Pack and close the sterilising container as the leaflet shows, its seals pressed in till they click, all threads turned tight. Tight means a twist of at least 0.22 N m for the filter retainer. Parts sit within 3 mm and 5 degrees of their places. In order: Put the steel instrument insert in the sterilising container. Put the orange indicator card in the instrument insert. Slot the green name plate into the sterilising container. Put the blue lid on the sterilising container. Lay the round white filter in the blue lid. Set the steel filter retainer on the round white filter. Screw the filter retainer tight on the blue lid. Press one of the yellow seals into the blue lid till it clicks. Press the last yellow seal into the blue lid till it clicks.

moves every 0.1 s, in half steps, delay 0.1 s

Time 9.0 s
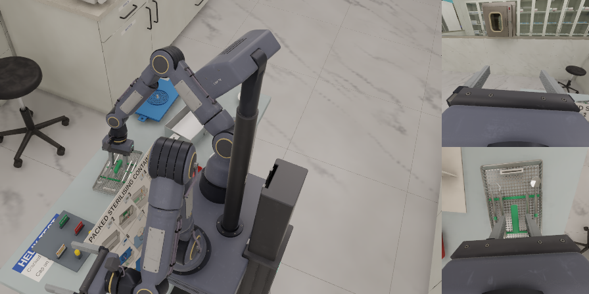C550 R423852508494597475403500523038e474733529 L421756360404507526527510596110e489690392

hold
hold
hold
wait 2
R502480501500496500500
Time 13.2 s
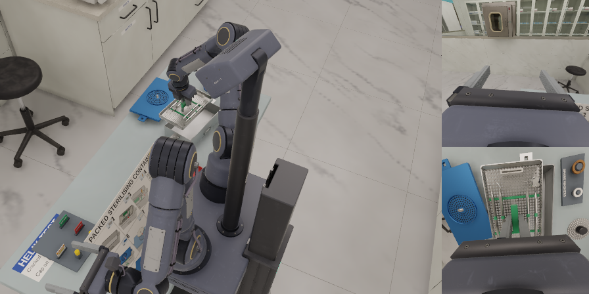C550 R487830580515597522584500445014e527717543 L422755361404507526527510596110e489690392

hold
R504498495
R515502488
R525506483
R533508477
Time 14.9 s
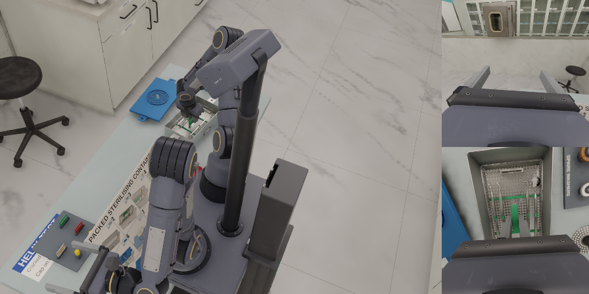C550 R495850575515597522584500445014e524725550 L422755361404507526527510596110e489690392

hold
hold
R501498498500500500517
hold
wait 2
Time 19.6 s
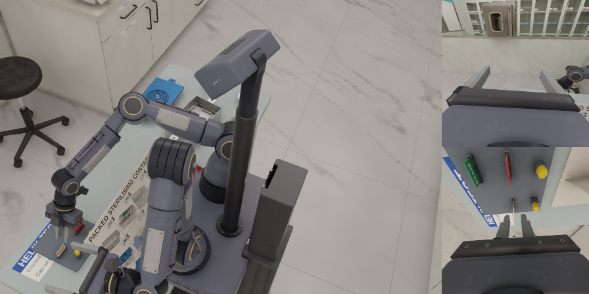C550 R391841421485592465591500459024e449756496 L421756360404507526527510596110e489690392

hold
hold
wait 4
R503500503
hold
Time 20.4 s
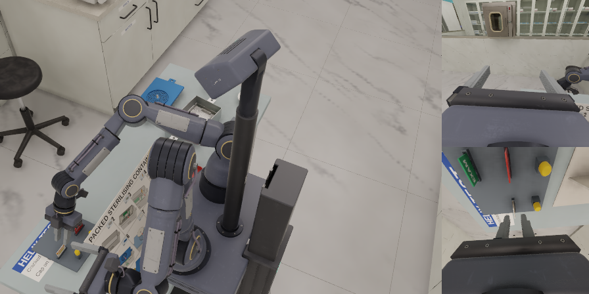C550 R390843421484592464591500459024e448758495 L421756360404507526527510596110e489690391

R503498503
hold
hold
R499510496
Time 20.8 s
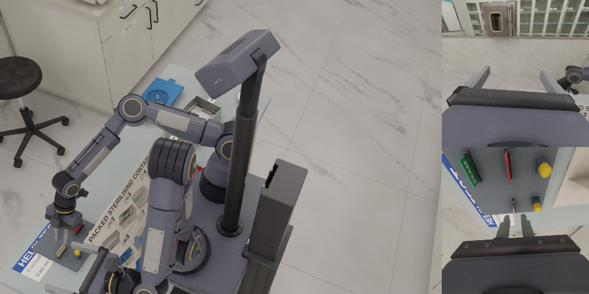C550 R391843421484592464591500459024e449758496 L421756360404507526527510596110e489690391

R496524492
R495534490
R494536487
R493530489
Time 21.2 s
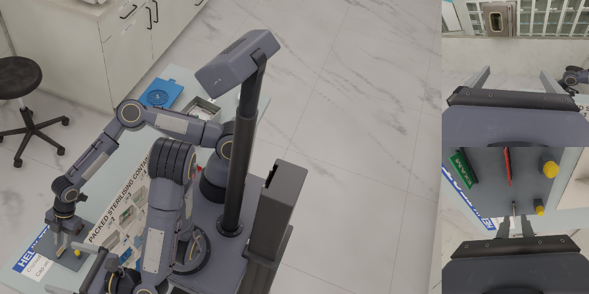C550 R389848419484592464591500459024e448762494 L421756360404507526527510596110e489690391

R496522492
R499510496
hold
hold
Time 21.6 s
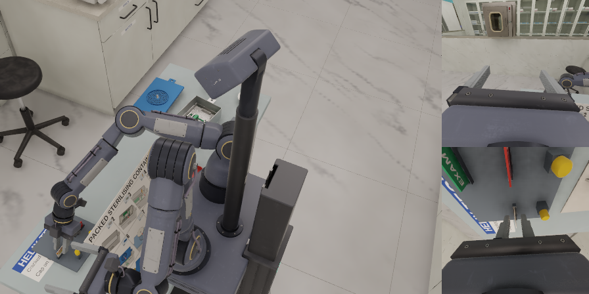C550 R388853417484592464591500459024e447766491 L421756360404507526527510596110e489690392

R504498501500498500495
hold
hold
hold
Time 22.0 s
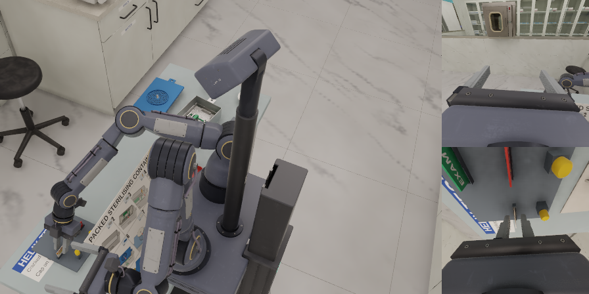C550 R388853418484592464592500460018e447766491 L421756360404507526527510596110e489690392

R502498501500500500495
hold
R502498501500500500496
hold
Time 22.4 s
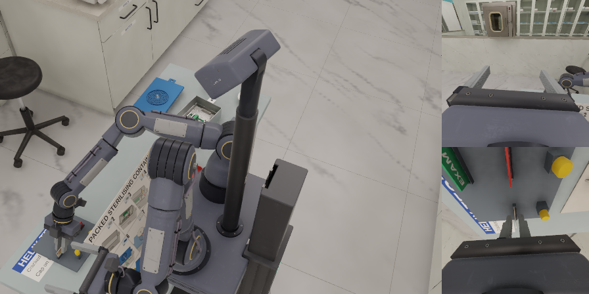C550 R388853418484592464592500460009e447766491 L421756360404507526527510596110e489690392

R502498501500500500497
hold
R502498501499500502497
hold
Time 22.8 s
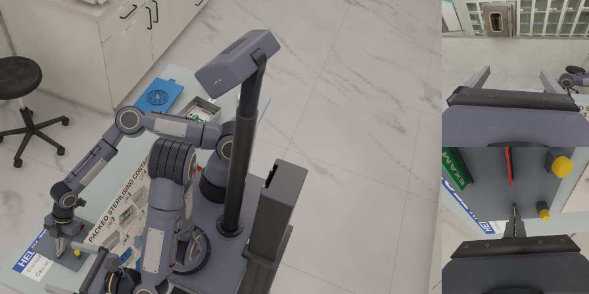C550 R388853417484592464592500460001e447766490 L421756360404507526527510596110e489690392

hold
R502484501
R503468503
R509450511
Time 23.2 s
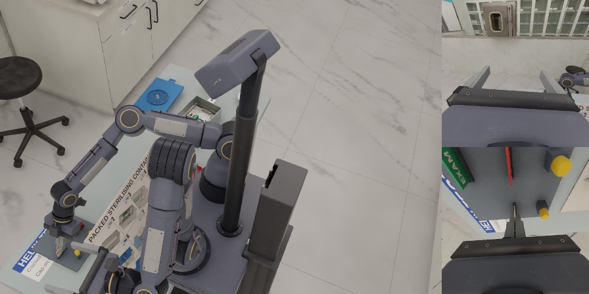C550 R388851418484592464592500460000e447765491 L421756360404507526527510596110e489690392

R517438525
R531440551
R544450574e530450580
R551466591500504500500e539454589
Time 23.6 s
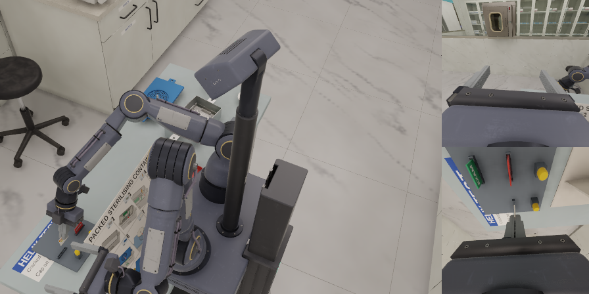C550 R393839425484592464592501460000e450755498 L421756360404507526527510596110e489690392

R555478593500510500500e544456582
R558486598501518498500e551448574
R556490595501524498500e555444563
R556492595500528500500
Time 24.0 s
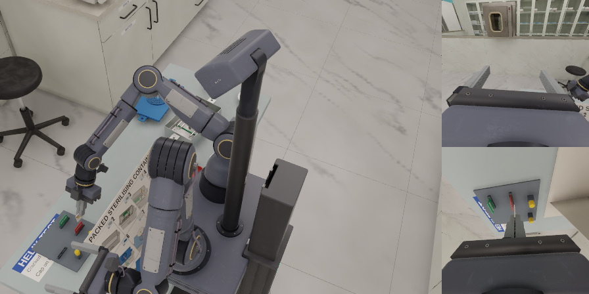C550 R404834445480592466587500451000e459744516 L421756360404507526527510596110e489690392

R557494593500528500500
R558496596501528498500
R558498596501528498500
R558498591500526500500
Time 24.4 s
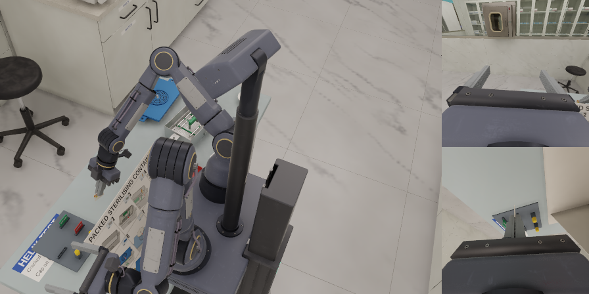C550 R416833466474592471575500434000e473732526 L421756360404507526527510596110e489690391

R558498591500528500500e567462531
R558496591500528500500e569466528
R559498594500528500500e569464521
R560498592500526500500
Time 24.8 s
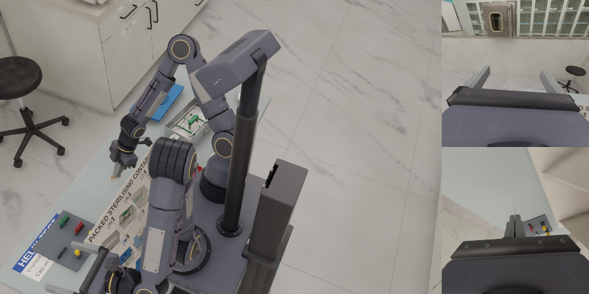C550 R428833486468592476560500420000e487723532 L421756360404507526527510596110e489690392

R563496593501528498500
R561496593501528498500
R562496591500528500500
R563496589500528500500
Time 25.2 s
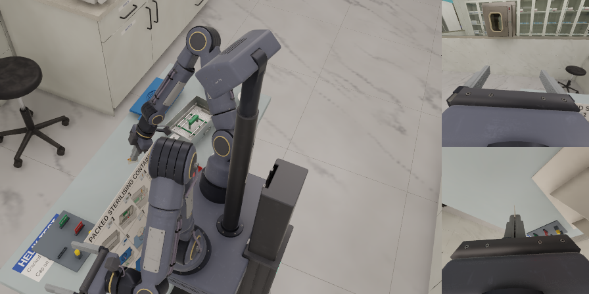C550 R441833506464592483541500409000e503716536 L422756360404507526527510596110e489690392

R565494594500528500500
R564494591500526500500
R565492590500528500500
R565492590503528499500
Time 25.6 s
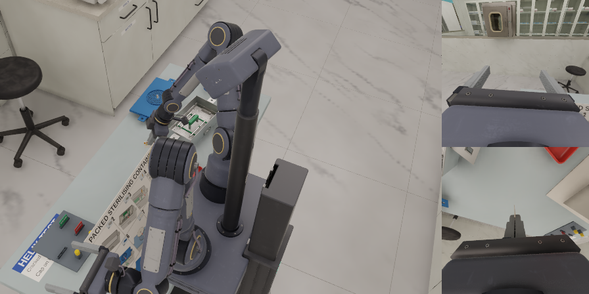C550 R455832526461592491522499402000e520714539 L422755360404507526527510596110e489690392

R565492590503528499500
R565492590500528500500
R568492591500528500500
R569492589500528500500
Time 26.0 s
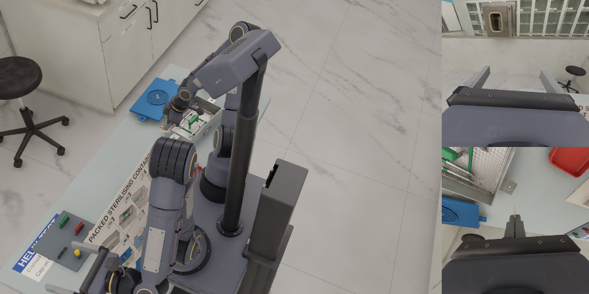C550 R469830545460592499501500400000e537713539 L422755360404507526527510596110e489690392

R569490589500528500500e566508493
R569492589500528500500e559510493
R569492589500530500500e549510491
R568494586500528500500e542510493
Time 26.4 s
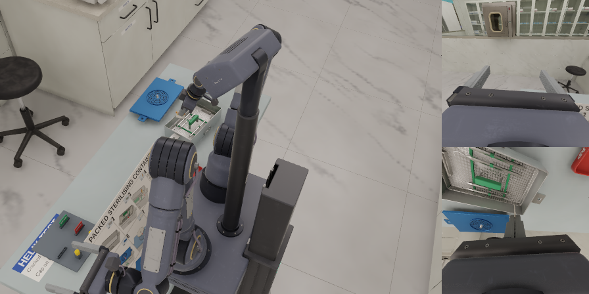C550 R483828565461592507480499402000e551715538 L422755360404507526527510596110e489690392

R570496585501528498500e537512496
R570500585503528499500e532516500
R572506586502528501500e528520503
R567520576500526500500e521526513
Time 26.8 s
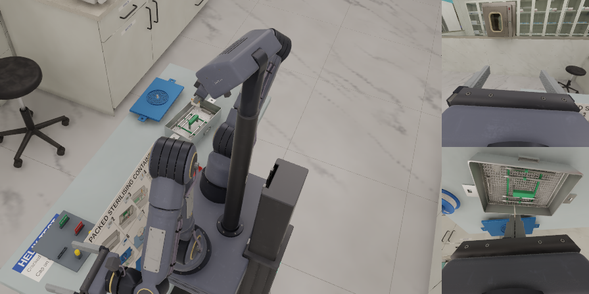C550 R498828584464592516460500408000e560718537 L422755360404507526527510596110e489690392

R556530565500524500500e514530520
R535534541500518500500e506526521
R516530516501512498500e497516516
R505516504503506499500e495508509
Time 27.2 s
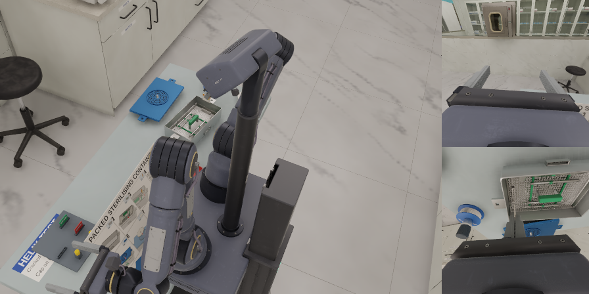C550 R508835595466592520447499416000e563724541 L422755361404507526527510596110e489690392

R500504500
hold
hold
R501498498
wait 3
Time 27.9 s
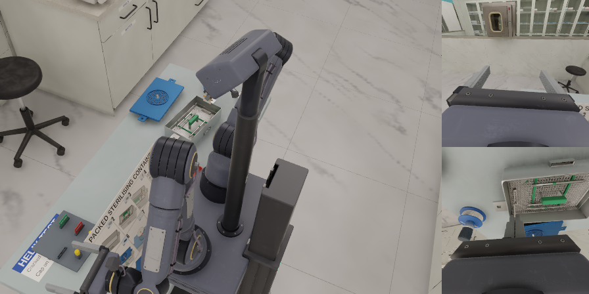C550 R509836596467592522445500416000e563725542 L422755360404507526527510596110e489690392

hold
R499498497
R498498495
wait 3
R499514497
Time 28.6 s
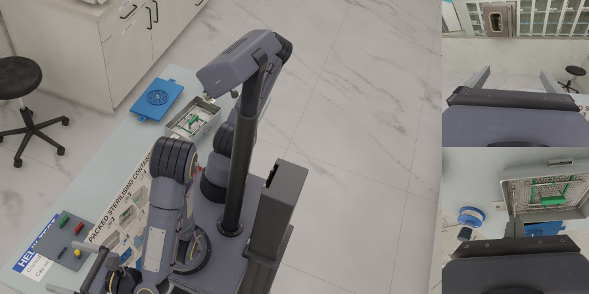C550 R508836595467592522445500416000e562725542 L422755360404507526527510596110e489690392

R499532497
R498546499
R500548500
R501538498
